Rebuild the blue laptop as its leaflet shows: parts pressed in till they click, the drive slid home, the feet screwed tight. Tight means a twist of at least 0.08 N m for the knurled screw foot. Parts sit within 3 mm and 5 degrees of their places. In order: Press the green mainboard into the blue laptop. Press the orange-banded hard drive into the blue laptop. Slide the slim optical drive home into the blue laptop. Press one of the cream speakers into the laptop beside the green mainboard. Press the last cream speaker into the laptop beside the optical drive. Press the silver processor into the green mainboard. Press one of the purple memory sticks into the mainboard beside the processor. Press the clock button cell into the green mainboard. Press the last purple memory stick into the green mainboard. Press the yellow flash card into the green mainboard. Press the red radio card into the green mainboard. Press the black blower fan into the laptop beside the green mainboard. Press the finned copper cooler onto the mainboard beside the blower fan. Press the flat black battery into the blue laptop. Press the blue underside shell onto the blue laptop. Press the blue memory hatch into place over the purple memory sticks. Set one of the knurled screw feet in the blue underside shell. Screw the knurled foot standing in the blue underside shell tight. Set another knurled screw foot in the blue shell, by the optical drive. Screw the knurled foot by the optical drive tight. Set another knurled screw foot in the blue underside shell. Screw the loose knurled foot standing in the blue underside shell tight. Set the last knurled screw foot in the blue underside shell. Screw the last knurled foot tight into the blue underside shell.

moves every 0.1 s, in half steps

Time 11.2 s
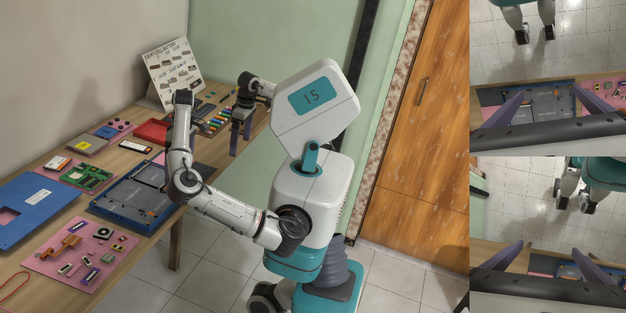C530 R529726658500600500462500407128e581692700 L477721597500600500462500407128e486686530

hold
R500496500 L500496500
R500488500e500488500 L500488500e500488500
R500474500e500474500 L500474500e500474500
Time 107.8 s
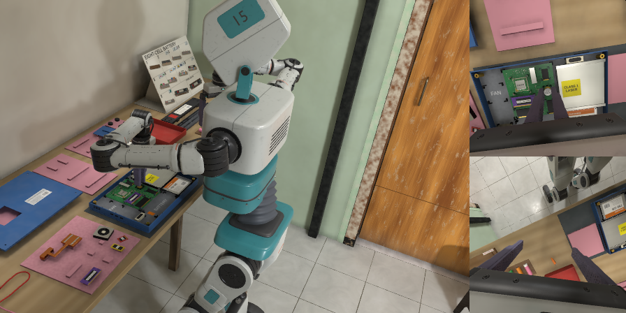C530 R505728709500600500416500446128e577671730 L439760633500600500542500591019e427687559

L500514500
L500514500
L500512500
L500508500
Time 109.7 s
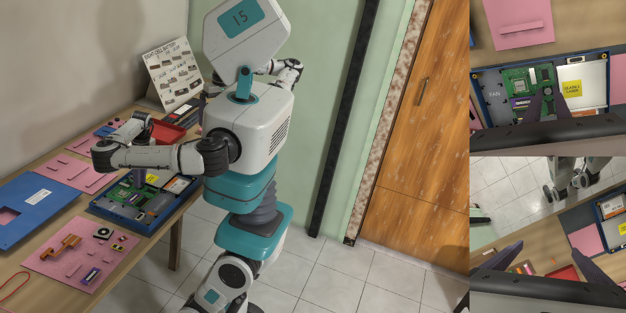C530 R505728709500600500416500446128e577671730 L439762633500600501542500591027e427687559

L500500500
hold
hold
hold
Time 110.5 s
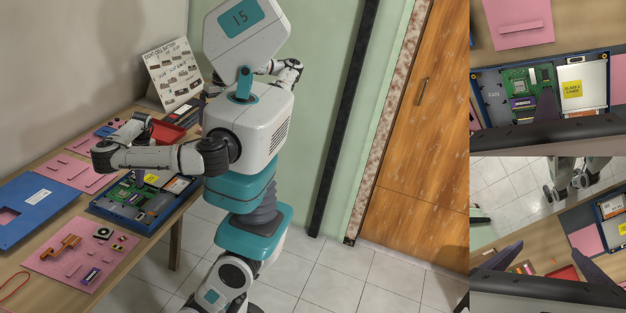C530 R505728709500600500416500446128e577671730 L439762633499600501542499591000e427688558

L500510500
L500506500
L500506500
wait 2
L500488500
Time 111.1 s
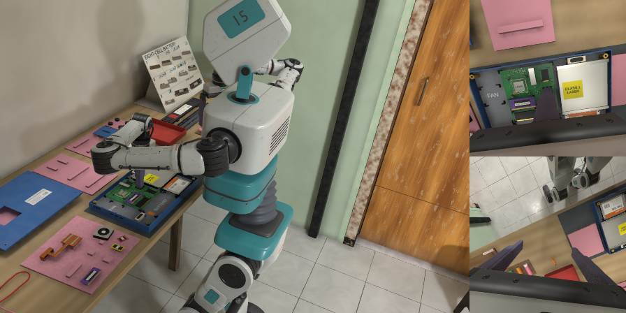C530 R505728709500600500416500446128e577671730 L439763633500600501542499591000e427688558

L501470496
L498452479e491468479
L494446455500500500540
L487460418498500499540
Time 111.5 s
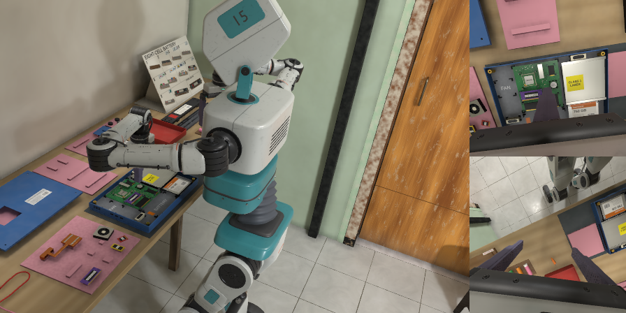C530 R505728709500600500416500446128e577671730 L438753626499600501542499591000e426683553

L484482390498498499540
L484494375501498498540
L483500371501498498540
L483502371498498499530
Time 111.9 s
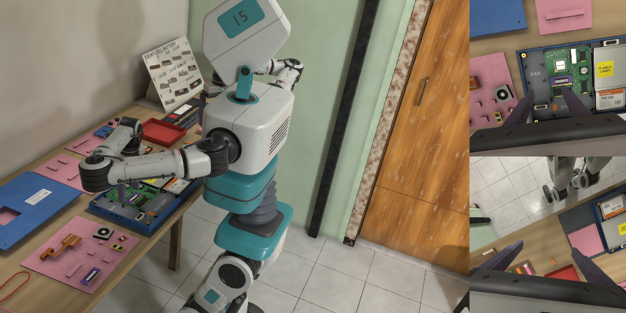C530 R505728709500600500416499446128e577671730 L435752599499600502540498591080e428681526

L483502371
L483500371
L483500371498498499500
L483502371
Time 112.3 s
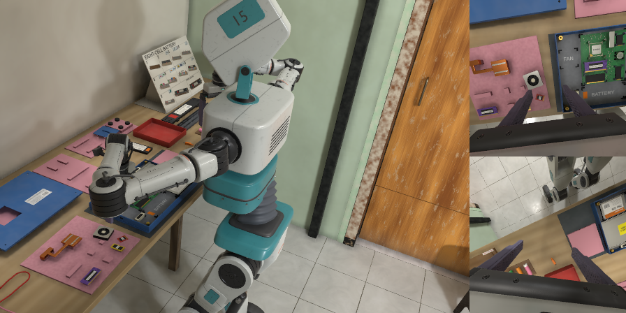C530 R505728709500600500416499446128e577671730 L431752571499600502539499592081e442678499

L483502371
L483500373499498498500
L483500373
L482500375498498499500
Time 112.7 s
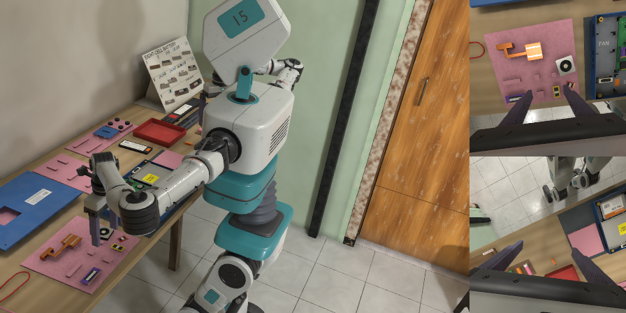C530 R505728709500600500416499446128e577671730 L427752542500600502538498592081e463673480

L485500382
L485504394e568486471
L487510409498498501500e553494479
L491524433
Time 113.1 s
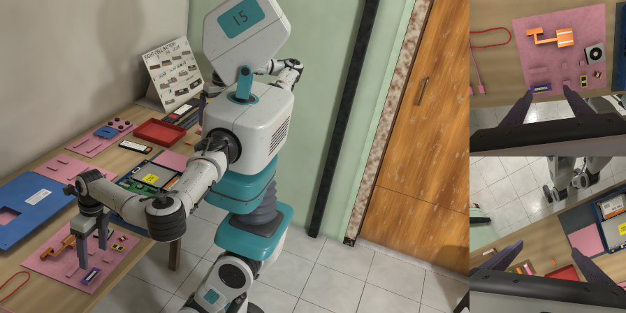C530 R505728709500600500416500446128e577671730 L424753521499600501537499593081e479670473

L495534459
L497534481
L500524494
L500514500500500500500
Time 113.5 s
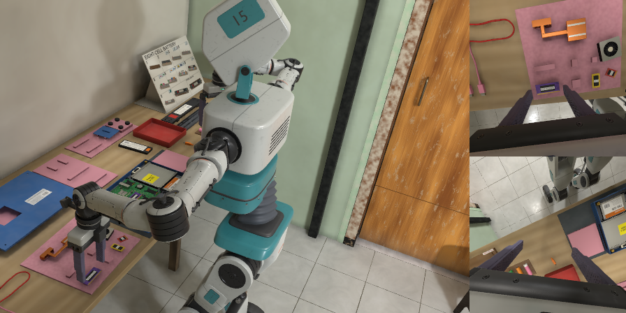C530 R505728709500600500416500446128e577671730 L424760517500600501537499593081e481670472

hold
L500500500
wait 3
L500506500498498499500
L500512500
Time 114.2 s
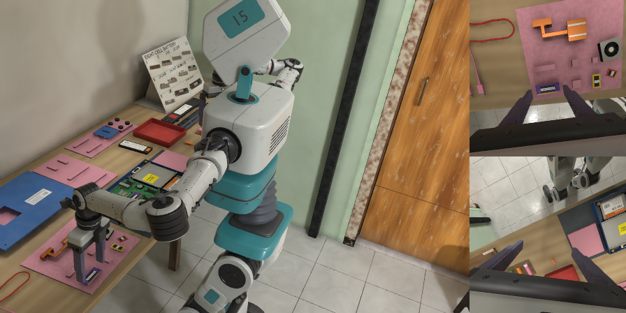C530 R505728709500600500416500446128e577671730 L424760517500600500537500593081e480670472

L500518500499498498500
L500520500
L500516500500500500500
L500512500
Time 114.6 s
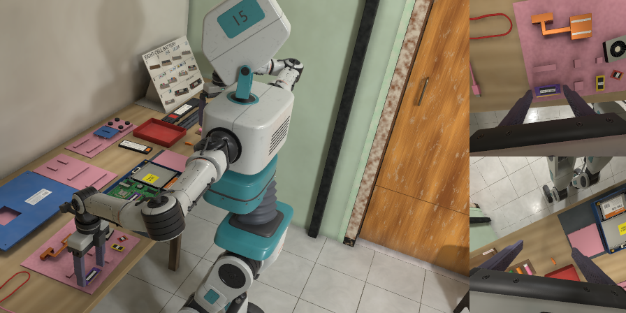C530 R505728709500600500416500446128e576671730 L424764517501600500536500593081e478670473

L500508500
L500504500500500500476
hold
hold
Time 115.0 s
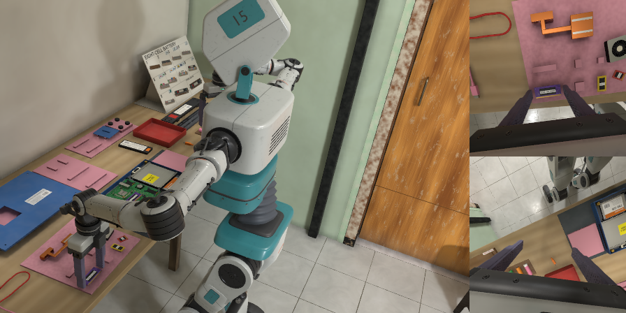C530 R505728709500600500416500446128e577671730 L424765517501600500536500593081e478670473

hold
hold
hold
L500498500
L500484500
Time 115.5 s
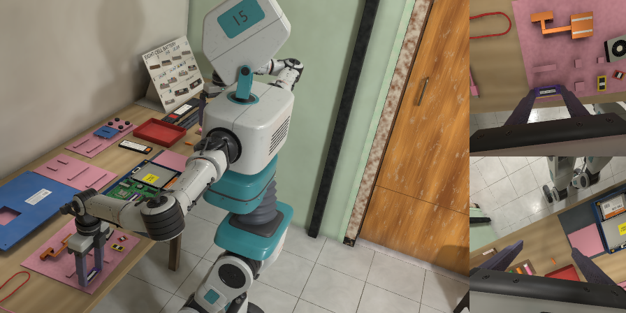C530 R505728709500600500416500446128e577671730 L424765517501600500536500593067e478670473

L499468502
L502452515
L509446536
L517462567500502500500
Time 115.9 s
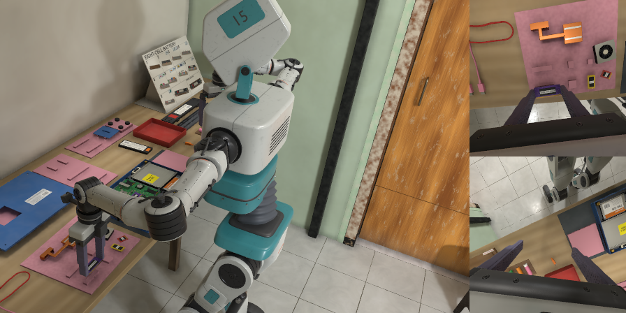C530 R505728709500600500416500446128e577671730 L424756521500600500536500593067e479670473

L523484598
L527496615500502500500
L527498619
L528500618502502501500
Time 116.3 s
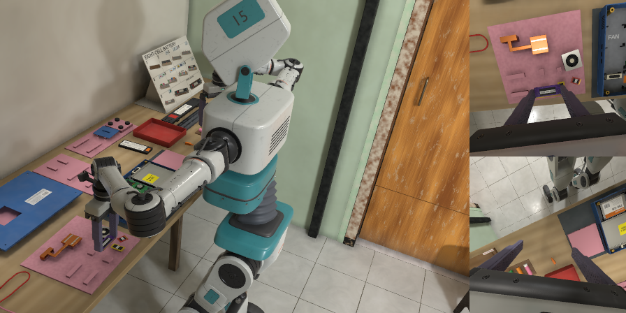C530 R505728709500600500416500446128e576671730 L430753544499600499538501593067e465673479

L528502618502504499500e406516563
L527500619e404514579
L527498619502502501500
L530500618502502501500
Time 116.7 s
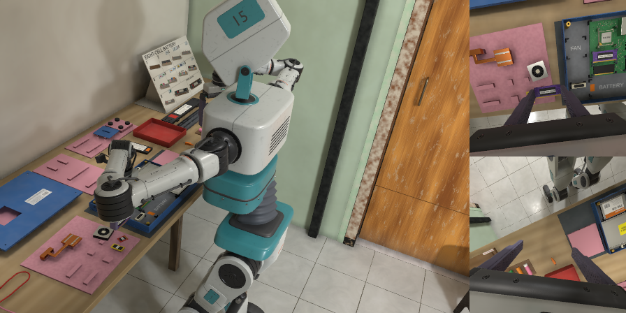C530 R505728709500600500416500446128e576671730 L436753570500600500540500592067e444677496

L528500618502502501500
L527500613
L526500609502502499500
L524502596502504501500
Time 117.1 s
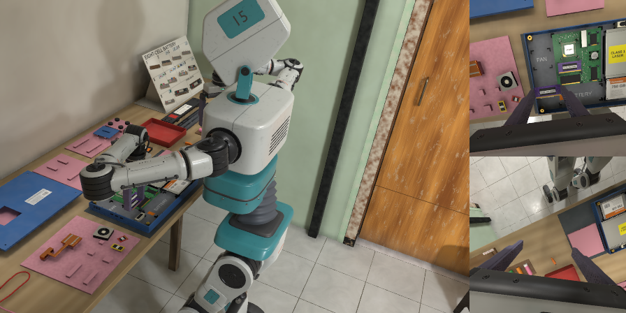C530 R505728709500600500416500446128e576671730 L442753595500600500541500591067e430682521

L520504580e477506585
L514512562e486506565
L509518544
L506522522
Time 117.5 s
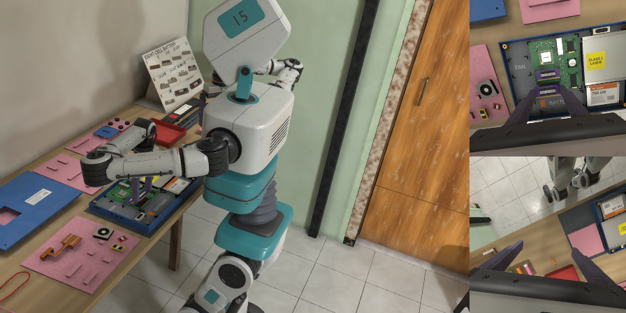C530 R505728709500600500416500446128e576671730 L446756609499600500542500591067e426684537

L502520507
L500512500
hold
hold
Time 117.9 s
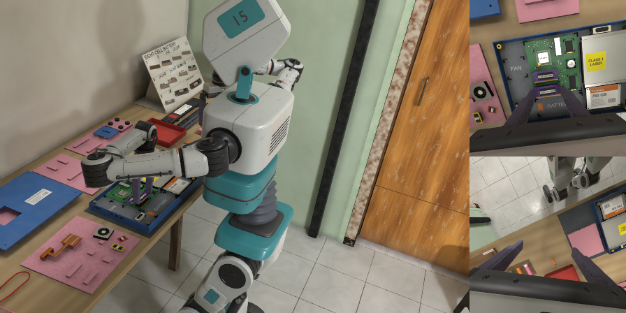C530 R505728709500600500416500446128e576671730 L446759610499600501542500591067e427685537

L500500500
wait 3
L500506500
L500510500499500498500
L500512500
L500514500
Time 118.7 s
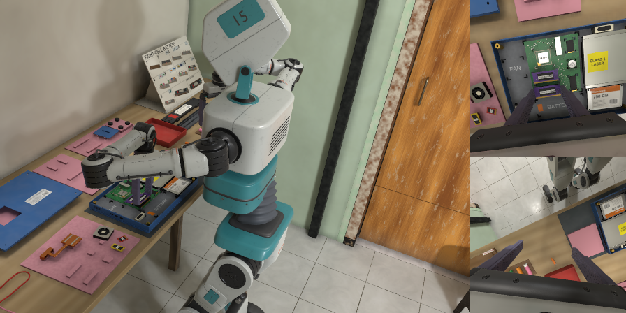C530 R505728709500600500416500446128e577671730 L446760610500600500542500591067e427686538

L502514501
L502512501
L500508500
L498504499
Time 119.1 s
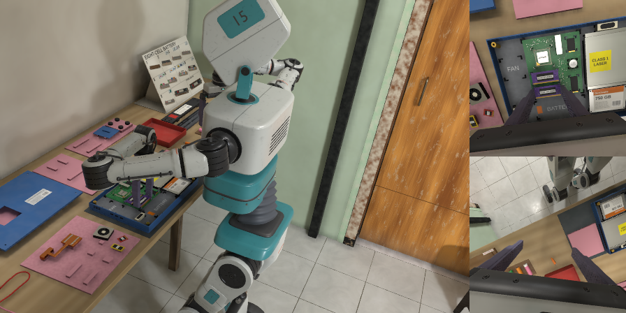C530 R505728709500600500416500446128e576671730 L446763610500600500542500591067e427688538

hold
L500502500500500500514
L500502500500500500507
hold
hold
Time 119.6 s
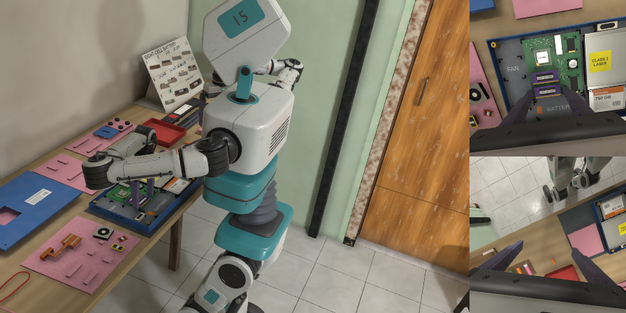C530 R505728709500600500416500446128e576671730 L446763610500600500542500591081e427688538

hold
L500496500
L500490500
L500490500502500501500
